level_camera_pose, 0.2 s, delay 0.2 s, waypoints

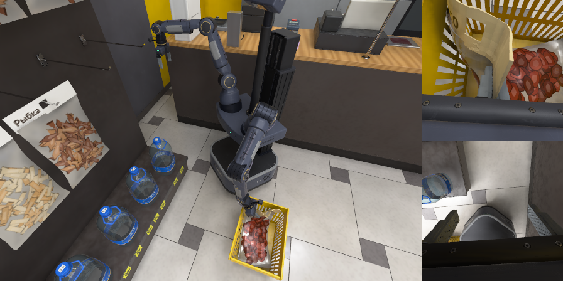R -334 601 1330, 0 100 0, 32 0 95, 110. L 284 1311 536, 52 83 -22, -33 -4 -94, 2. Camera 1492, -2 72 69, 100 2 0
R417650583500600500532500595110 L571828384552583478467496406002

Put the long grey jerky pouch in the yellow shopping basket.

R417650582500600500532500595110 L570826385552582478467496406042
